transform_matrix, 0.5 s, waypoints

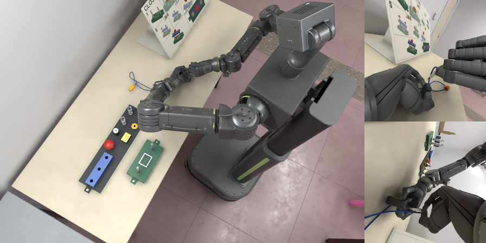R 408 4 88, 86 -1 -51, 8 99 12, 0, tips 15 34 91, 16 43 92, 6 38 53, -9 36 47, -18 35 43. L 399 0 28, -59 -70 -40, -78 63 5, 7, tips 15 -24 91, 15 -51 92, 5 -38 52, -9 -36 47, -18 -35 43. Base. Camera 80 643 1292, 15 -32 -94, -79 -60 8
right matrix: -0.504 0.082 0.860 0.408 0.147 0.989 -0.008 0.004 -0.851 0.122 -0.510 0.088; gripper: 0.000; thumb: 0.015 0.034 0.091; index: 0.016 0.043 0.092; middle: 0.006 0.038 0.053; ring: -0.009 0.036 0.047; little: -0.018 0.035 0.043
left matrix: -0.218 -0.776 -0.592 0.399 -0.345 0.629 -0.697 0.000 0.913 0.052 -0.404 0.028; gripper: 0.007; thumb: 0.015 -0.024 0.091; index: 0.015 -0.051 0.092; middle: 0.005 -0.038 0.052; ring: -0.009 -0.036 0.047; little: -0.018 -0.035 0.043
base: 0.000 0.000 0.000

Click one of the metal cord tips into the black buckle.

right matrix: -0.669 0.065 0.741 0.409 0.144 0.989 0.043 0.005 -0.729 0.136 -0.671 0.085; thumb: 0.016 0.043 0.085; index: 0.018 0.033 0.085; little: -0.018 0.034 0.044
left matrix: -0.216 -0.777 -0.592 0.398 -0.347 0.627 -0.697 -0.001 0.913 0.055 -0.405 0.026; gripper: 0.000; thumb: 0.017 -0.043 0.081; index: 0.019 -0.033 0.080; ring: -0.009 -0.036 0.046
